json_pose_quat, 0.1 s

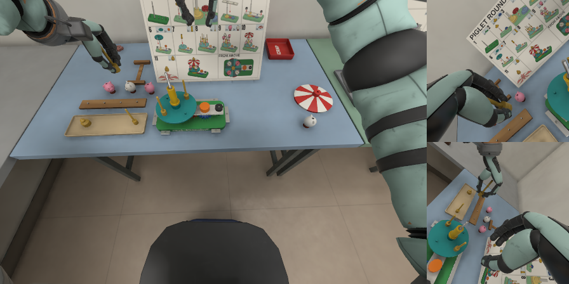R 575 38 285, 0 0 -100, 27 96 0, 26, tips 13 20 105, 20 59 106, 6 59 106. L 534 243 211, 6 -4 -100, -100 -3 -5, 8, tips 13 -28 104, 20 -50 105, 5 -49 105. Base. Head 1 46. Camera 213 3 439, 47 1 -88, 2 -100 0
{"right": {"position": [0.575, 0.038, 0.285], "rotation": [0.003, -0.135, -0.991, -0.002], "gripper": 0.026, "thumb": [0.013, 0.020, 0.105], "index": [0.020, 0.059, 0.106], "middle": [0.006, 0.059, 0.106]}, "left": {"position": [0.534, 0.243, 0.211], "rotation": [0.007, -0.719, 0.695, -0.032], "gripper": 0.008, "thumb": [0.013, -0.028, 0.104], "index": [0.020, -0.050, 0.105], "middle": [0.005, -0.049, 0.105]}, "base": [0.000, 0.000, 0.000], "head": [0.017, 0.803]}

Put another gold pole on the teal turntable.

{"right": {"gripper": 0.027, "thumb": [0.013, 0.019, 0.105], "index": [0.020, 0.058, 0.106]}, "left": {"position": [0.527, 0.189, 0.212], "rotation": [0.002, -0.691, 0.722, -0.035], "gripper": 0.000, "thumb": [0.013, -0.039, 0.101], "index": [0.019, -0.045, 0.104], "middle": [0.005, -0.043, 0.103]}}
